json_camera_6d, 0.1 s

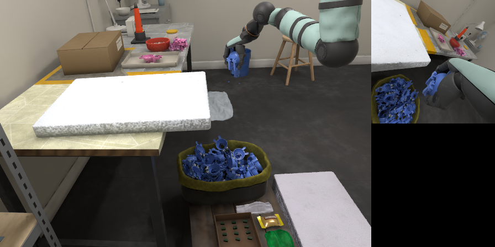R 199 -238 1116, 7 85 52, -64 -37 67, 35, tips 15 22 124, 23 72 125, 5 73 125, -12 43 56, -28 40 51. Base. Camera 1218, -7 -85 -52
{"arm": {"position": [0.199, -0.238, 1.116], "rotation": [-0.764, 0.382, -0.519, -0.641, -0.366, 0.675], "gripper": 0.035, "thumb": [0.015, 0.022, 0.124], "index": [0.023, 0.072, 0.125], "middle": [0.005, 0.073, 0.125], "ring": [-0.012, 0.043, 0.056], "little": [-0.028, 0.040, 0.051]}, "base": [0.000, 0.000, 0.000]}

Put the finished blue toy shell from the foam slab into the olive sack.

{"arm": {"position": [0.200, -0.219, 1.126], "rotation": [-0.765, 0.382, -0.519, -0.641, -0.366, 0.674], "gripper": 0.020, "thumb": [0.015, 0.034, 0.122], "index": [0.022, 0.066, 0.124], "middle": [0.005, 0.065, 0.123], "ring": [-0.012, 0.042, 0.056], "little": [-0.027, 0.040, 0.051]}, "base": [0.000, 0.000, 0.000]}
